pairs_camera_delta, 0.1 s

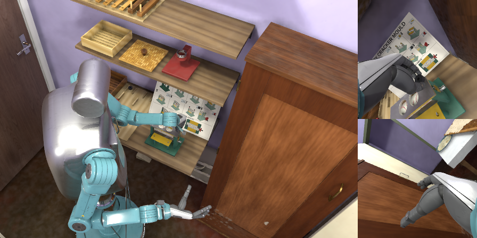R 85 335 1319, 68 -62 40, 70 71 -10, 96, tips 15 -12 123, 21 106 124, 4 106 125. L 4 51 1734, -8 58 81, -47 69 -55, 20, tips 15 -30 124, 21 -66 125, 4 -66 125. Base. Camera 1534, 8 -63 -77

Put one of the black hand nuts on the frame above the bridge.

R: position x=+0 y=+0 z=+0 | L: position x=+0 y=+2 z=+1 rotation rx=-1.1 ry=-0.5 rz=+0.3 grip=-15 thumb thumb_x=+0 thumb_y=-13 thumb_z=-3 index index_x=+0 index_y=+8 index_z=-2 middle middle_x=+1 middle_y=+5 middle_z=-2 | base forward=+0 left=+0 turn_left=+0.0
